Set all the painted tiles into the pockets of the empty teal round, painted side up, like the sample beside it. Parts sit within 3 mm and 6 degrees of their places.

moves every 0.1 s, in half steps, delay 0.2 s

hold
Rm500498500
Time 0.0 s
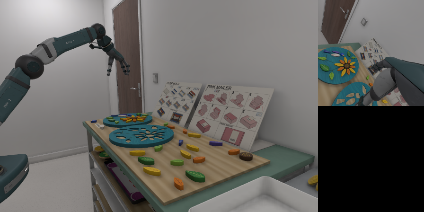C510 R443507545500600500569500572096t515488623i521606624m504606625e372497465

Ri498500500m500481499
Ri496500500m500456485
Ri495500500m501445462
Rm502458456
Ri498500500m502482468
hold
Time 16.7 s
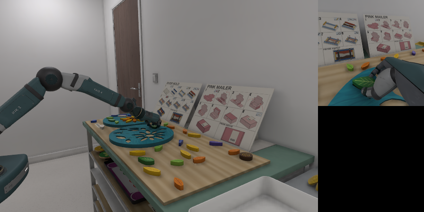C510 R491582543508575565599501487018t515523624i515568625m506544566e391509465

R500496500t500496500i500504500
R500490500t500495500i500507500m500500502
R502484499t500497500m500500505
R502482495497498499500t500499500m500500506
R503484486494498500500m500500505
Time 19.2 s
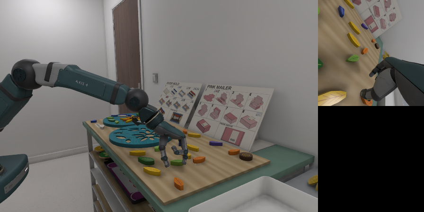C510 R512577411508595469595502531027t515518625i515576626m506544574e396504425

R505512462490496497500
R500510483
R499506492
hold
hold
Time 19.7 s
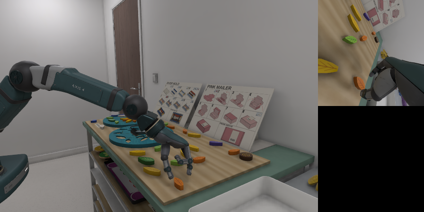C510 R513579400513591460594502535027t515518625i515576626m506544574e397505421

hold
hold
R498510501499500498500t500506500i500494500
R496522500
R496526500i500494500
R496526500498498501500t500505500i500494500
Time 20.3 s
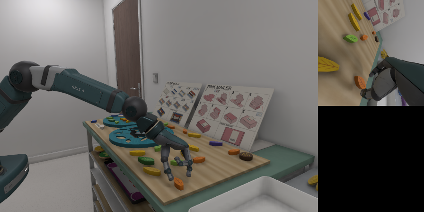C510 R513581399513591460594501535023t515520625i515573626m507544574e397505420

R498516501t500505500i500494500
Rt500505500i500494500
R498500501t500505500i501493500
Rt500505500i501494500
Rt500501499i500498499
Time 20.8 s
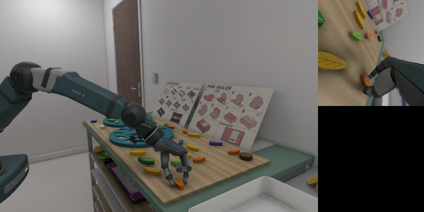C510 R513585399514590459593502536012t515527625i515565626m507544574e397506420

Rt500505498i500495498m500500499
Rt500506498i500494498m500500497
hold
R500500500502502499500i501494499m500500497
R502500499510512503500m500500497
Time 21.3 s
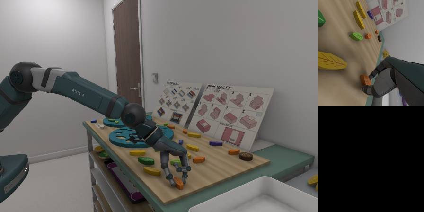C510 R512585399514590459593502536009t515529624i515562626m507544572e397506420

R505498496519522506500m500500497
R506498493530534506500
R504500494534544506500t501505499m500500497
R502500495534542504500
R500498496527536503500
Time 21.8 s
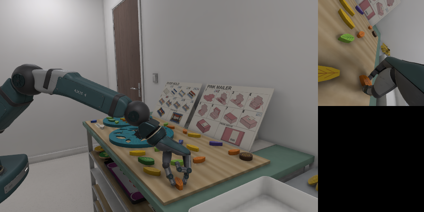C510 R513585399502597477599501512010t515528624i515562626m507544568e400509419

R500494496515522501500
R499488498
R499476503
R498466507
R492468524500496500500
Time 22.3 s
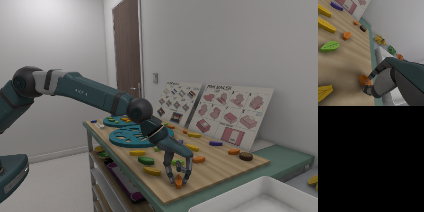C510 R513582399498599490600501495010t515528624i515562626m507544566e400509418

R486478548498492501500
R478488577498486501500
R473496598498480501500
R467498622497476499500
R461500639497472499500
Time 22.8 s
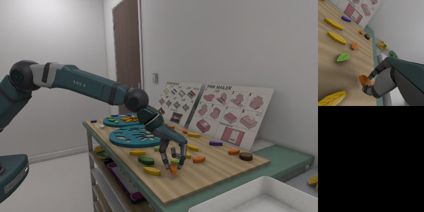C510 R508577414499599488600502505010t515528624i515562626m507544566e395503424

R456500654496468501500
R453500663496466501500
R452500672497464499500
R450500677497464499500
R450500677497464499500
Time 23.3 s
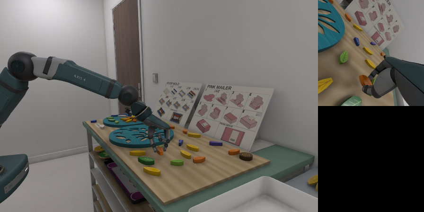C510 R498577449503599485595502531010t515528624i515562626m507544566e387497434

R449500676497464499500
R450500667497464499500
R454500656497468499500
R459500640499472498500
R463502623499476498500
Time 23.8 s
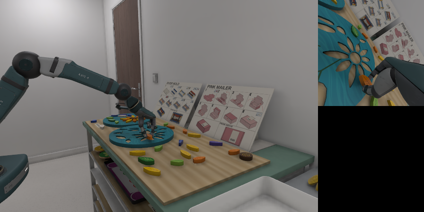C510 R485577492510598484580502560010t515528624i515562626m507544566e382496447

R469502599499480498500
R478502577500486500500
R485504546500492500500
R493504522500496500500
R497502508
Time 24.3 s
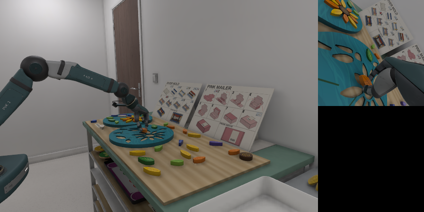C510 R478578518514598485568502574010t515528624i515562626m507544566e382499457

hold
hold
R500500500
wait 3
R499500498501498497500
R499502498500498496500
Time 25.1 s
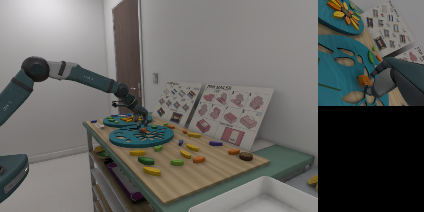C510 R477578520514598485567502574010t515528624i515562626m507544566e382499458

R497506499
R497510499501500497500
R500512500
R500510500
R500510500
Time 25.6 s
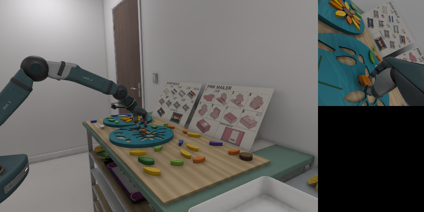C510 R477580520517598486566499575010t515528624i515562626m507544566e382499458

R500506500
R500504500
hold
hold
hold
hold
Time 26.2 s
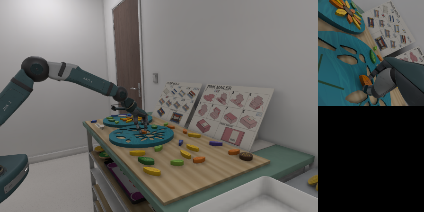C510 R477582520517598486566499575010t515528624i515562626m507544566e382499458

R500500500t500503499i500497499
R500498500t500499500i500499500
R500490500t500498500i500502500
R501482497t500496500i500505500
R501480491500502500500t500490500i500513500m500500502
R503484480501506502500t500479500i500523499
R508488454505516507500t500473500i500528499
R514494424510528509500t500481500m500500506
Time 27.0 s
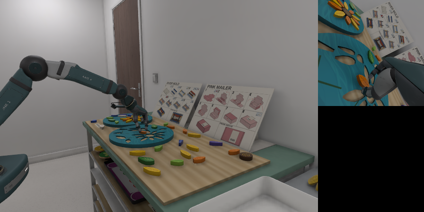C510 R477578519516598486567499574021t515521624i515571626m507544567e381498457

R520498394512540510500
R524498371515548511500i500503500
R526498349518556513500
R527500334521562511500m499500501
R527500323523566509500
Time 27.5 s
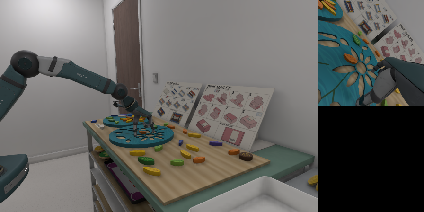C510 R481577494504600494588500548056t515498625i515596625m507544573e380494449

R527500318524568506500
R526500321524566502500
R524498326523564498500
R520500338520558497500
R516500357519552495500
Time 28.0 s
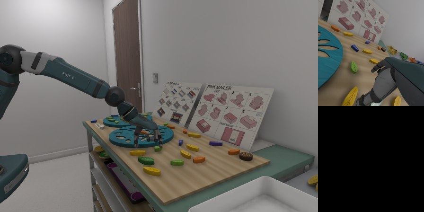C510 R488577450501599515599501489057t515498625i515596625m506544574e377491435

R514506385515542494500
R509508411511532496500
R505512445506518498500
R503512473501508497500
hold
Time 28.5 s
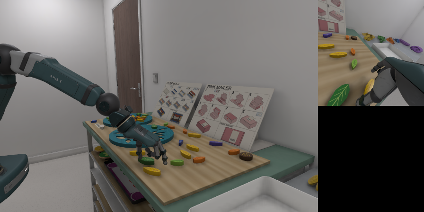C510 R492578421513595528588502452056t515498625i515596625m506544574e378491426

R500502496500500500500
hold
R499500498500500500500
hold
hold
hold
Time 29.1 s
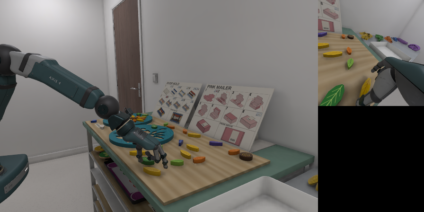C510 R492579419514595528587501451056t515498625i515596625m506544574e379492425

R499512498t500504500i500494500
R497522497
R495528498500502500500t500504500i500494500
R497524497t500504500i500494500
R497514499t500504500i500494500
R500504500500500500500t500504500i500494500
